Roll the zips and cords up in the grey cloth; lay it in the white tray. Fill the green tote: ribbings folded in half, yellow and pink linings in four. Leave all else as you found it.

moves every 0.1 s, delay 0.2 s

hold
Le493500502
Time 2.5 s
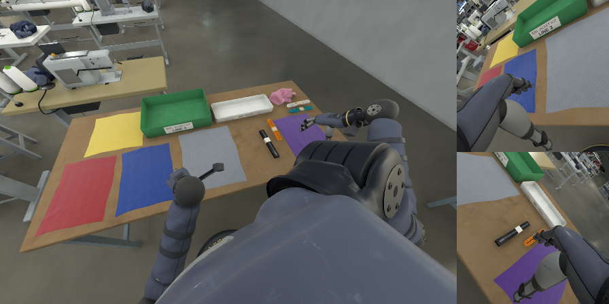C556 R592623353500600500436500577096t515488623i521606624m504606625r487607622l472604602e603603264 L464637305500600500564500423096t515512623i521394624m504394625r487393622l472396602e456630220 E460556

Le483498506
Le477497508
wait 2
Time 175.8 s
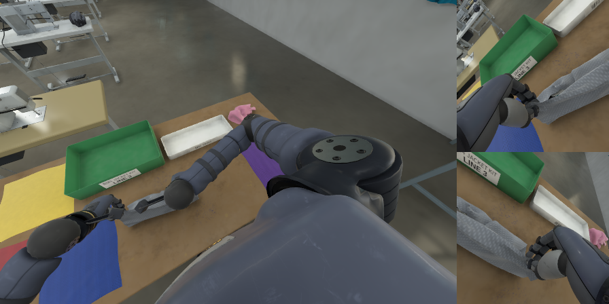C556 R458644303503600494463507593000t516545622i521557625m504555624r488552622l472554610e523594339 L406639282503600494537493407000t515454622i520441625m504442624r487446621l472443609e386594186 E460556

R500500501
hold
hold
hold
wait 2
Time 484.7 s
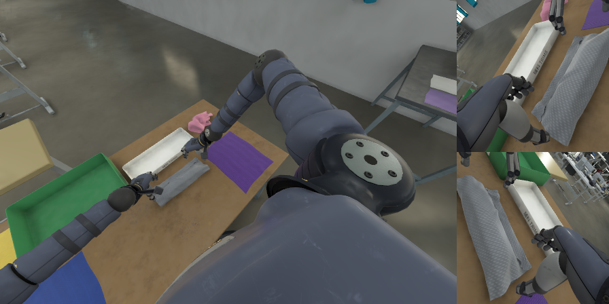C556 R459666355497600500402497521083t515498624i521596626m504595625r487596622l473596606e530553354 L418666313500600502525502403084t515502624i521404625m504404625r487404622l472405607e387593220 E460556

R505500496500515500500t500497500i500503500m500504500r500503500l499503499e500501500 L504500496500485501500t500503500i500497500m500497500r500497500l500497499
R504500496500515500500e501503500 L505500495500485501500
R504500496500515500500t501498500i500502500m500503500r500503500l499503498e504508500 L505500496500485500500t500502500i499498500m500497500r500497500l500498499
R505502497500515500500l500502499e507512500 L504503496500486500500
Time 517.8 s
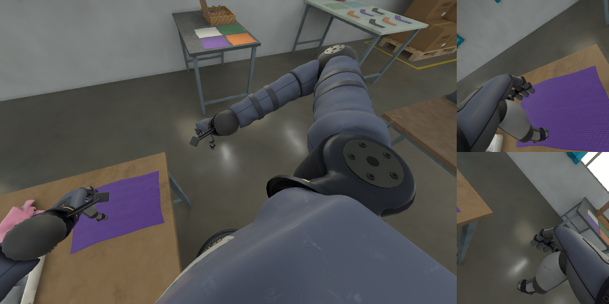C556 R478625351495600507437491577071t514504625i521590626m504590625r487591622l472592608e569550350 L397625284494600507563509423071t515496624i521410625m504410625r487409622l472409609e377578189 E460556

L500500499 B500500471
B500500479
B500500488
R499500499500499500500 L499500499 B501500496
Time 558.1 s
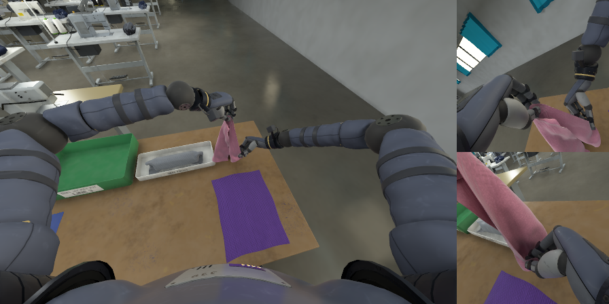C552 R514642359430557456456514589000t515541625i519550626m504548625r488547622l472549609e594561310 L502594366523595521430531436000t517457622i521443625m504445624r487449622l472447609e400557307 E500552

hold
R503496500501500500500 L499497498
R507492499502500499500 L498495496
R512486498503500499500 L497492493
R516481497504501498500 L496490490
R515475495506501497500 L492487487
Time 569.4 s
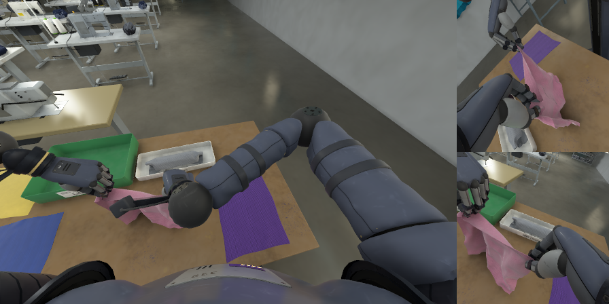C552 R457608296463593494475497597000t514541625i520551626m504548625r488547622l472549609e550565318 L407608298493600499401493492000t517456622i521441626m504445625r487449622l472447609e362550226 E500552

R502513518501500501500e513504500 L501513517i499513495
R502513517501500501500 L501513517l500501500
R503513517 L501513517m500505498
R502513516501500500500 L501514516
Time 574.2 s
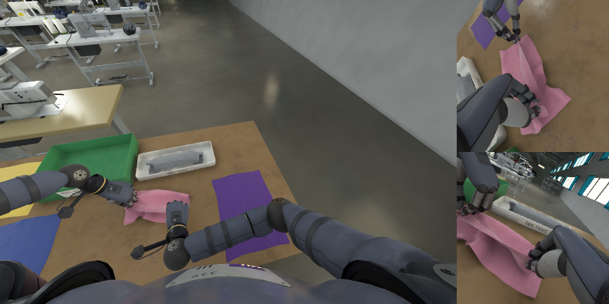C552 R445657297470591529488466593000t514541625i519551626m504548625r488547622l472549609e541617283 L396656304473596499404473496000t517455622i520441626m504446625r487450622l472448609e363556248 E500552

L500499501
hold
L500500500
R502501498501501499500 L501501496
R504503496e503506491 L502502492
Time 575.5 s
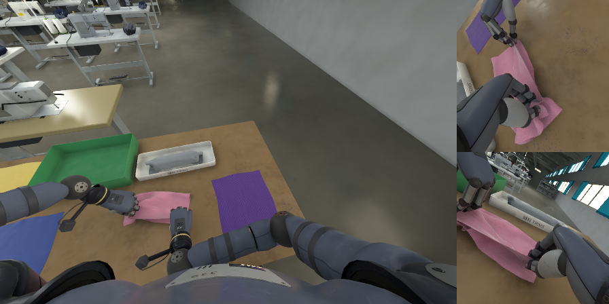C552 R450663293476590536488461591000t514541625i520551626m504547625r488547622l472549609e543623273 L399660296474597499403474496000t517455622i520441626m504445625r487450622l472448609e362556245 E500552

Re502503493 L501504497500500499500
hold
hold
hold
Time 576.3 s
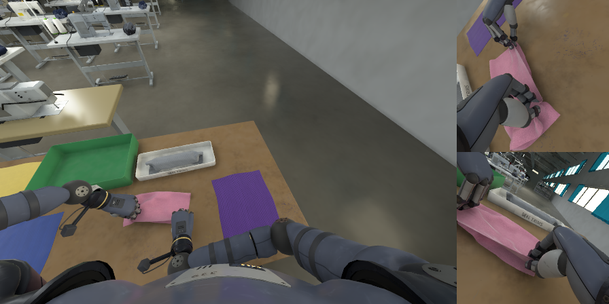C552 R451665293478590538488459591000t514541625i520550626m504547625r488547622l472549609e544625270 L400662295478598499402478496000t517455622i520441626m504446625r487450622l472448609e362556246 E500552

R501502500499501498500e501504491 L499505499500501493500
R501503499e501504491 L499505500501501492500
R501502500498500499500e501503491 L498505500501500492500
R501502500498500498500e500503491 L499505500500500492500
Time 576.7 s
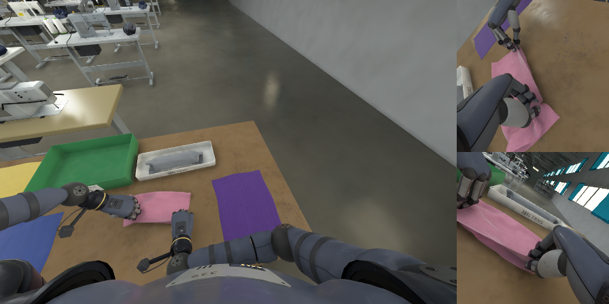C552 R451666293480591536488461591000t514541625i520551626m504547625r488547622l472549609e544627266 L400665294490600499401490496000t517455622i520441626m504446625r487450622l472448609e363557246 E500552

R501502500498501498500e499503491 L499505500500500493500
R500503499498501499500e499503491 L499505500501500493500
R500503500498500499500e500503491 L499504500501500493500
R500504500498500499500e500503491 L499504500500500495500
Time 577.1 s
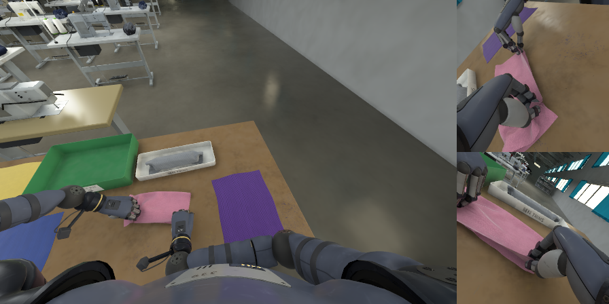C552 R451667293482592534488464593000t514541625i520551626m504548625r488547622l472549609e544628262 L400666295500600500400500496000t517455622i520441626m504446625r487450622l472448609e363559248 E500552

Re500503493 L499504500500500497500
hold
hold
hold
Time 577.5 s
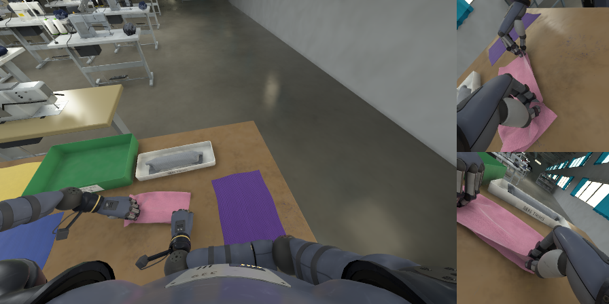C552 R451666293483593532488465593000t514541625i520551626m504548625r488547622l472549609e543629260 L400667295506600501400506496000t517455622i520441626m504446625r487450622l472448609e363560249 E500552

Lt500489495i500513496m500503498r500499500l500499500
L499502500t499496498i500509497m500501499r500497500l500497500
Lt498507501i501502499m500496500r500493500l500493500
L497501500t498510502i500499500m500495501r500493500l500495500
L495501499t498514502i500496500m500492501r500490500l500492500
L495501500t498511502i500496500l500494500
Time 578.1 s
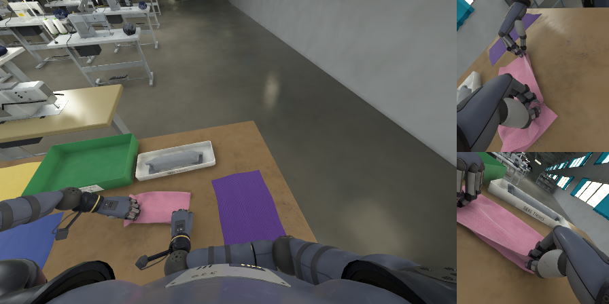C552 R451666293483593532488465593000t514541625i520551626m504548625r488547622l472549609e543629260 L400667295506600500400506496003t516460623i521441625m504443625r487445621l473442609e363560249 E500552

L496501500t499509501i500494499m500495500r500493500l500493500
L496501500t499507501l500495500
L496502500t500510500i500495500m500496500r500495500l500494500
L497501500t500510500i500498500
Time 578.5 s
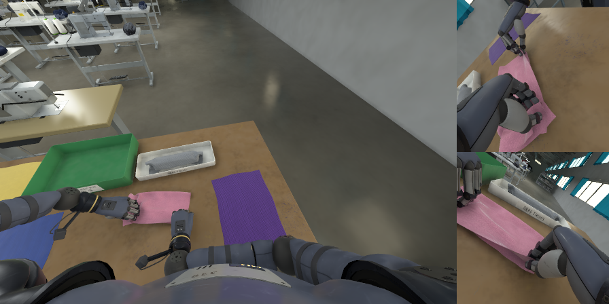C552 R451666293483593532488465593000t515541625i520551626m504548625r488547622l472549609e543629260 L398667295505600500400505496018t515469624i521435625m504436625r487436621l473435609e363559248 E500552

L497501500t500512500i500496500m500495500r500495500l500495500
L497501500t500510500
L497501500t500511500i500495500m500495500r500495500l500495500
L496501500
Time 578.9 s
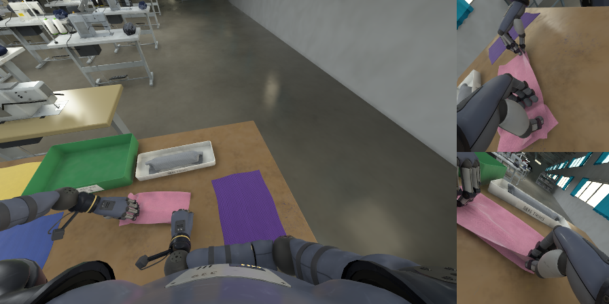C552 R451666293483593532488465593000t514541625i520551626m504548625r488547622l472549609e543629260 L397667295505600500400505496031t514477624i521431625m504432625r487431621l473429609e363559248 E500552

L496501500t501508501i500497501m500496500r500496500l500496500
L497502500
Li500499500
Lt501505501
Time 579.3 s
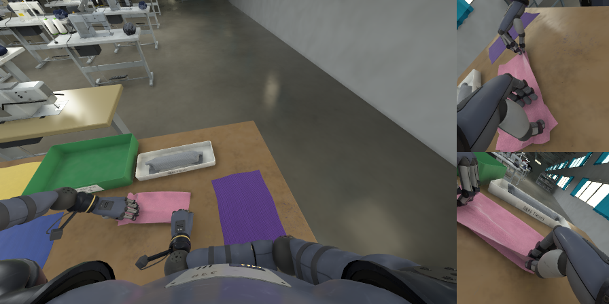C552 R451666293483593532488465593000t515541625i520551626m504548625r488547622l472549609e543629260 L396667295505600500400505496040t515482624i521427626m504427625r487426621l473424610e363559248 E500552

hold
Lt500503501i500501500r500503500l500502500
Lt500496500i500503500m500502500r500506500l500506500
L499502499t501492499i500505499m500503499
Lt501492499r500504500l500505500
Lt500495500i500503500r500503500l500503500
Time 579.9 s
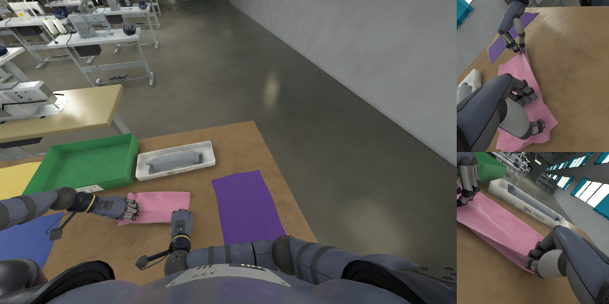C552 R451666293483593532488465593000t514541625i520551626m504548625r488547622l472549609e543629260 L395667295505600501400505496037t515480624i521429625m504427625r487430622l473428610e363559248 E500552

Lt500499500i500501500m500501500r500503500l500503500
Lt500501501i500500501
R500502499 L501500500t500502500i500499500r500501500l499500500
R500498499e501501494 L500498500t500503501i500497501m500498501r500496500l499496500
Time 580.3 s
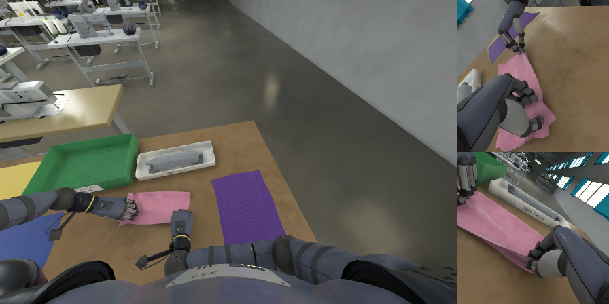C552 R451666293483593532488465593000t515541625i520551626m504548625r488547622l472549609e543629260 L395667295505600500400505496029t515475624i521432625m504430625r487435621l473433610e363559248 E500552

R500497499t502519492i500489495m500497498r500501500l500502500e501502493 L500497501t500505501i500495501m500497501r500492500l500492500
R501497498t502511496i501495498m500500499r500503500l500504500 L501495500i500495500m500496500r500492500l500492500
R501497497t501497499i501505499m500510500r500509500l499512501 L501494500t500503500m500498500
R501497496t500493500i501508501m500511501l499509500e500501493 L500493500
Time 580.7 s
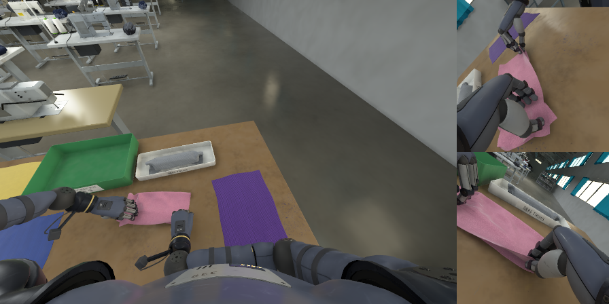C552 R452665292483593532488466593000t515541625i520551626m504548625r488548622l473550609e544629258 L396665294505600500400505496036t515479625i521428626m504427625r487428622l473426610e363559247 E500552

R500498496t500492500i500508499m500511501r500506499l500507500e500502491 L500493500r500499500
R500498497t500491501i500509500m500508501r500508500l501506500 L501492500
R500497497t500493500i500507499m500507500r500508500l500507500 L501492500
R501497497i500505500r500508500l500506500 L500491500
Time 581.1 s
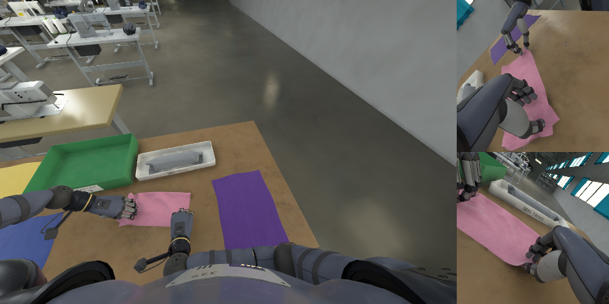C552 R452665291483593532488466593011t515534624i521560625m504560625r488557621l472560609e544630255 L396662295505600500400505496039t515480624i521426625m504426625r487426622l472424610e363557245 E500552

R501496497t500494500i500506500m500506500r500509500l500507500 L500491500
R501496497t500494500i500505500m500505500r500507500l500507500 L500490500
R500497498 L500492500
hold
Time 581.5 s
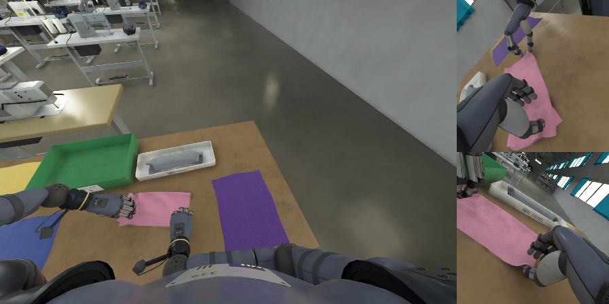C552 R452663289483593532488466593027t515526625i521568625m504568625r488569622l472570610e544630255 L395658294505600500400505496039t515480624i521426625m504426625r487426622l472424610e362555243 E500552

hold
R500500500
Ri500501500m500501500 Lt500501500i500499500m500499500r500499500l500499500
R501496499499500499500t500498500i500502500m500502500r500502500l500502500 L502496499500498500500
R501491499498499499500t500499500i500501500m500501500r500501500l500501500 L504490499500496500500
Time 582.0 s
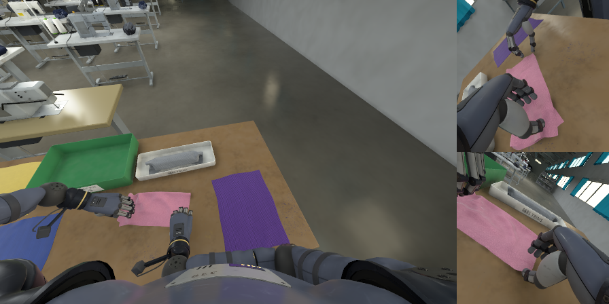C552 R452663289483593532488466593030t515524624i521569625m504569625r488570622l472572609e544630254 L395658294505600500400505496039t515480624i521426625m504426625r487426622l472424610e362555242 E500552

R502485500497498498500t501495500i500504500m500504500r500505500l500505500 L506485499500494500500t500503500i500498500m500497500r500498500l500498500
R504481501496498496500t501499500i500501500m500501500r500501500l500501500 L509481499500491500500t500501500i500499500m500499500r500499500l500499500
R506479501495498496500t500494500i500506500m500506500r500506500l500505500 L510481499500489500500t500503500i500497500m500497500r500497500l500497500
R508480502495498496500t500499500i500501500m500501500r500501500l500500499 L509483498500490500500t500501500i500499500m500499500r500499500l500499500
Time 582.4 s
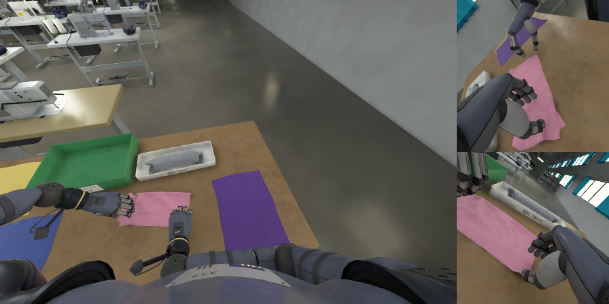C552 R453658289485595529486469594035t515522624i521572625m504572625r488573622l472575610e544630255 L397653294505600501401505489043t515482624i521425625m504424625r487424622l472422610e362552237 E500552

R511481503495498496500t500494500i500506500m500506500r500506500l500506500e502498509 L509485497500490500500t500503500i500497500m500497500r500497500l500497500
R512483504495498496500l500504500 L509486498500489500500
R509489502497498497500 L507490498500492500500
R504496501r500501500 L503495499
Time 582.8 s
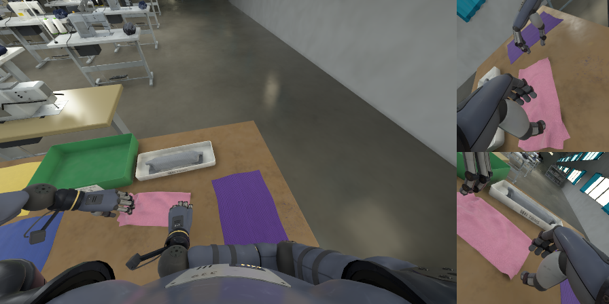C552 R457649290491598520481479596046t515517624i521577625m504577625r488578622l472580609e545629258 L402645293505600501404505472048t515484624i521422625m504421625r487421622l473419610e362548230 E500552

hold
hold
hold
R500498500 L501498500
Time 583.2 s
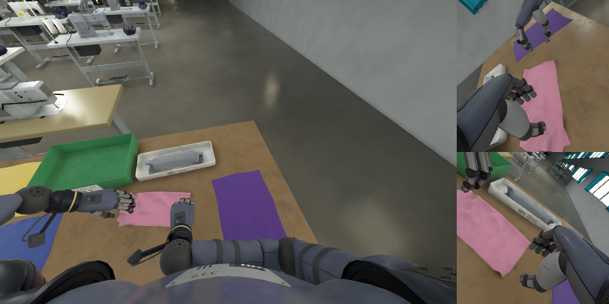C552 R458648290492598519479480596049t515515624i521579625m504579625r488579622l473581609e545629259 L402644293505600502405505469049t515485624i521421625m504421625r487421622l473419610e362547229 E500552

R501492499e500492500 L501492499e500493499
R501483500e500483500 L500483499e500484499
R500477500e499478500 L500477500e500478499
R500474500e498478500 L500474500e500477498
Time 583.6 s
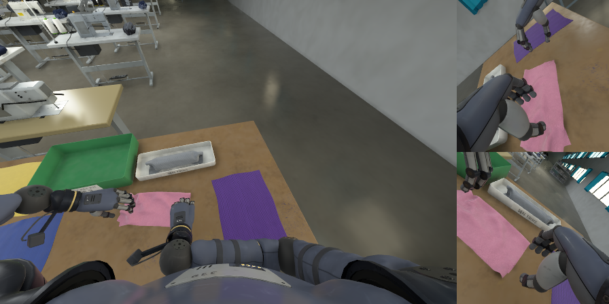C552 R458647290492598519479480596049t515515624i521579625m504579625r488579622l473581609e545628259 L403643293505600502405505469049t515485624i521421625m504421625r487421622l473419610e362546228 E500552

R500475500e498478500 L500475500e500478498
R500477500e499478500 L500477500e500478499
R499477500e499478500 L500479500e500479500
R499477500e499478500 L500480500e500479501
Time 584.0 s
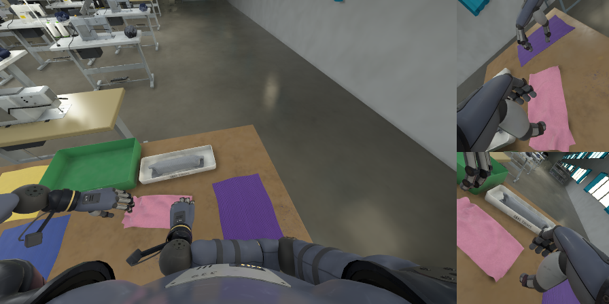C552 R458647290492598519479480596049t515515624i521579625m504579625r488579622l473581609e545628259 L402642293505600502405505469049t515485624i521421625m504421625r487421622l473419610e362545228 E500552

R499477500e499478500 L500480500e500479501
R499479500e500479500 L501480500e500479501
R499484500e501480500 L501485500e500481504
R500493500e501488500 L501493500e500489504
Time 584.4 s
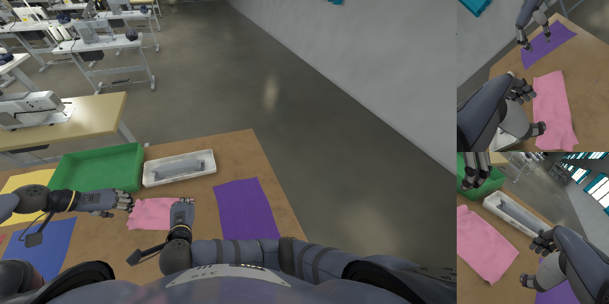C552 R458647290492598519479480596049t515515624i521579625m504579625r488579622l473581609e545629259 L402642293505600502405505469049t515485624i521421625m504421625r487421622l473419610e362547228 E500552

L500499500
hold
hold
L500499500
